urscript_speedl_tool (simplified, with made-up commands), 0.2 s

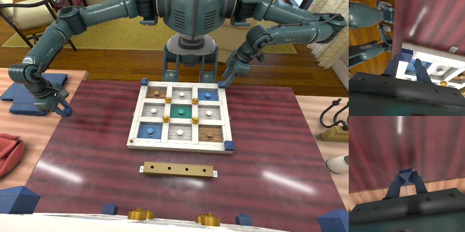R -476 545 378, 0 100 0, 0 0 -100, 31. L 222 513 520, -28 96 2, -6 0 -100, 41. Base. Camera 599, -2 84 54, 100 2 0

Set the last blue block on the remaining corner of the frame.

right: speedl(in_tool([0.199, 0.087, -0.076, 0.04, 0.00, 0.04]), a=5)
right: rq_move(255)
left: speedl(in_tool([0.133, 0.055, -0.080, 0.01, 0.30, -0.01]), a=5)
left: rq_move(92)
set_base([0.000, 0.000, 0.00])
